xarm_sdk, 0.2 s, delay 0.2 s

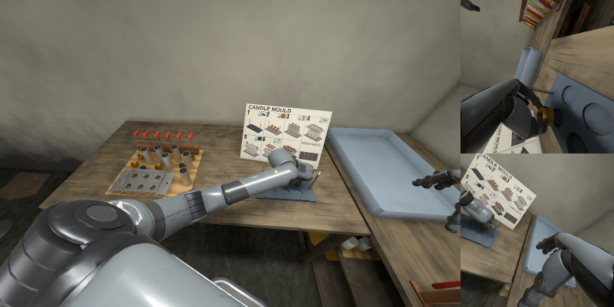R 515 -329 298, 0 -1 -100, 99 15 -1, 96, tips 17 -13 122, 29 106 123, 6 107 125, -18 107 121. L 656 -52 67, 51 2 -86, -22 97 -10, 14, tips 16 -25 124, 25 -65 125, 6 -45 63, -14 -43 56. Base. Head 27 45. Camera 123 37 646, 63 32 -70, 46 -89 0
right.set_servo_cartesian([514.8, -328.7, 297.8, -179.7, 0.6, 98.5])
right.set_gripper_position(850)
right.move_thumb(16.9, -12.7, 121.9)
right.move_index(29.1, 106.0, 123.5)
right.move_middle(5.6, 107.1, 124.6)
right.move_ring(-18.0, 106.9, 121.1)
left.set_servo_cartesian([656.0, -51.8, 66.8, -173.1, 29.8, -163.8])
left.set_gripper_position(123)
left.move_thumb(16.5, -24.7, 123.7)
left.move_index(25.1, -65.0, 124.9)
left.move_middle(5.6, -45.1, 63.0)
left.move_ring(-13.5, -42.5, 56.2)
base.move(0.0, 0.0, 0.0)
head.move(27.1, 44.6)

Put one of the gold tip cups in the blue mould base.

right.set_servo_cartesian([514.6, -328.7, 297.8, -179.7, 0.6, 98.5])
right.move_thumb(16.8, -12.7, 121.9)
right.move_index(29.1, 105.9, 123.5)
right.move_middle(5.6, 107.0, 124.6)
right.move_ring(-18.0, 106.8, 121.1)
left.set_servo_cartesian([654.9, -49.0, 50.3, -172.5, 29.9, -163.5])
left.set_gripper_position(0)
left.move_thumb(21.2, -46.9, 117.5)
left.move_index(23.7, -45.2, 117.3)
left.move_middle(5.6, -45.1, 63.4)
left.move_ring(-13.3, -41.8, 56.8)
